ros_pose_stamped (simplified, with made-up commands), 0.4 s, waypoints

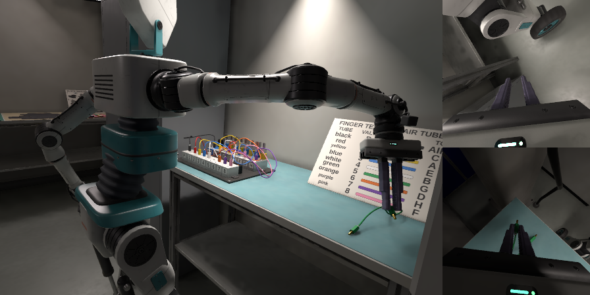R 400 -666 949, -31 -28 -91, -60 80 -4, 12. L 63 372 513, 49 -19 -85, -77 36 -52, 30. Base. Camera -325 -834 1207, 65 73 -21, 75 -65 5
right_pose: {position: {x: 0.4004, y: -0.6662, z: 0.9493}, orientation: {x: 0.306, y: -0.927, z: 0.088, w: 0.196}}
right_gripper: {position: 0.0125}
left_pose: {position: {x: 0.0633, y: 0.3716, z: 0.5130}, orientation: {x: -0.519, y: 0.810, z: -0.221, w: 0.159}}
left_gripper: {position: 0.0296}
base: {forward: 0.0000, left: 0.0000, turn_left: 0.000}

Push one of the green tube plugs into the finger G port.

right_pose: {position: {x: 0.4303, y: -0.5933, z: 1.0035}, orientation: {x: 0.241, y: -0.971, z: 0.003, w: -0.001}}
right_gripper: {position: 0.0001}
